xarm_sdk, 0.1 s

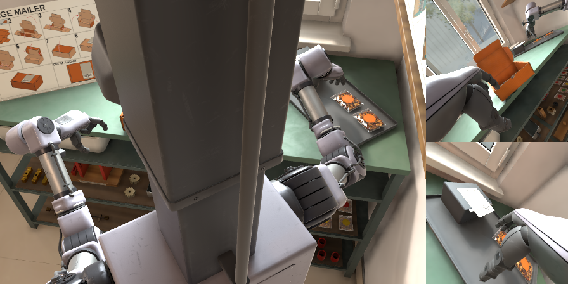R 500 -674 892, 1 -4 -100, 38 -92 4, 94, tips 15 -8 124, 25 101 125, 5 101 125, -16 102 122, -39 97 106. L 625 56 923, 10 -36 -93, -43 82 -37, 45, tips 15 -5 125, 24 -87 126, 5 -43 74, -11 -40 66, -27 -37 60. Base. Camera -282 128 1866, 58 -30 -76, -47 -88 -2
right.set_servo_cartesian([499.7, -674.5, 892.3, 177.6, 0.4, 22.6])
right.set_gripper_position(836)
right.move_thumb(14.8, -8.1, 124.1)
right.move_index(25.5, 101.3, 125.4)
right.move_middle(5.0, 101.3, 125.5)
right.move_ring(-15.7, 102.0, 121.7)
right.move_little(-38.7, 97.2, 105.7)
left.set_servo_cartesian([624.9, 55.6, 923.4, -158.4, -4.2, -153.9])
left.set_gripper_position(398)
left.move_thumb(15.3, -5.3, 124.7)
left.move_index(24.2, -87.3, 125.8)
left.move_middle(5.0, -43.2, 73.8)
left.move_ring(-11.3, -40.3, 66.2)
left.move_little(-27.0, -37.4, 59.6)
base.move(0.0, 0.0, 0.0)

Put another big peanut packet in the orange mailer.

right.set_servo_cartesian([486.1, -723.4, 884.2, 178.6, 0.2, 13.1])
right.set_gripper_position(833)
right.move_thumb(14.8, -8.2, 124.1)
right.move_index(25.2, 101.3, 125.3)
right.move_middle(5.0, 101.0, 125.4)
right.move_ring(-15.6, 102.0, 121.7)
right.move_little(-39.0, 98.7, 105.0)
left.set_servo_cartesian([624.8, 55.8, 923.4, -158.4, -4.1, -153.9])
left.set_gripper_position(401)
left.move_thumb(15.3, -5.0, 124.7)
left.move_index(24.5, -86.8, 125.9)
left.move_middle(5.0, -43.2, 73.0)
left.move_ring(-11.4, -39.6, 66.0)
left.move_little(-27.1, -37.3, 59.2)
base.move(0.0, 0.1, 0.0)
